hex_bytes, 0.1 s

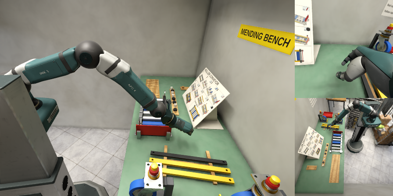R 217 560 591, 28 85 44, 85 -1 -53, 16, tips 15 25 124, 15 69 126, 6 43 74. Base. Camera 654, 1 52 86, 100 -2 0

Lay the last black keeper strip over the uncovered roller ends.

7FD8047FE800800800D558008008008008008008008008008E87FE7B1
